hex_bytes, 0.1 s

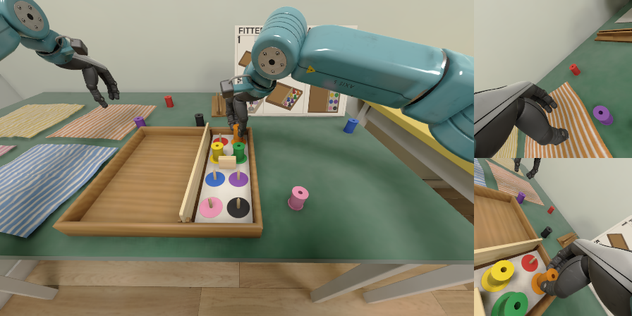R 1 226 370, -2 100 0, -42 -1 91, 22, tips 15 27 125, 21 63 125, 4 65 125. L -396 191 486, 0 100 0, 9 0 -100, 47, tips 15 -16 125, 21 -77 126, 4 -78 126. Base. Head 0 42. Camera 1070, 0 67 74, 100 0 0

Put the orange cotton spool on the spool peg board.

80080081F800800800EDF80080080080080080080080080080080080080080080082F800800800800800800800800800800800800800800
